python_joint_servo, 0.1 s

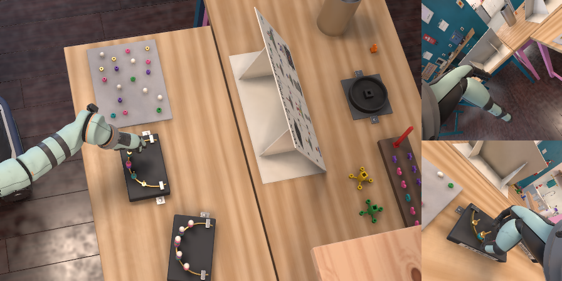R joints 57 104 -46 107 92 -66 70, 533 -469 75, 0 0 -100, 94 -34 0, 11, tips 14 23 90, 14 56 91, 5 37 62. L joints 109 75 -45 104 131 -128 99, 513 225 315, 0 0 -100, -100 0 0, 81, tips 13 10 103, 18 -89 104, 3 -90 105. Torso joints 161. Base. Camera 340 -1145 1874, 21 32 -92, 93 -34 9
right.servo_j([0.992, 1.815, -0.801, 1.860, 1.602, -1.153, 1.229])
right.gripper.move(0.011)
right.move_thumb(0.014, 0.023, 0.090)
right.move_index(0.014, 0.056, 0.091)
right.move_middle(0.005, 0.037, 0.062)
left.servo_j([1.896, 1.314, -0.787, 1.816, 2.291, -2.234, 1.719])
left.gripper.move(0.081)
left.move_thumb(0.013, 0.010, 0.103)
left.move_index(0.018, -0.089, 0.104)
left.move_middle(0.003, -0.090, 0.105)
torso.move(0.161)
base.move(0.000, 0.000, 0.000)

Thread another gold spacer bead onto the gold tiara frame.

right.servo_j([1.066, 1.782, -0.765, 1.879, 1.662, -1.290, 1.272])
right.move_middle(0.005, 0.037, 0.061)
left.servo_j([1.895, 1.313, -0.787, 1.815, 2.290, -2.233, 1.718])
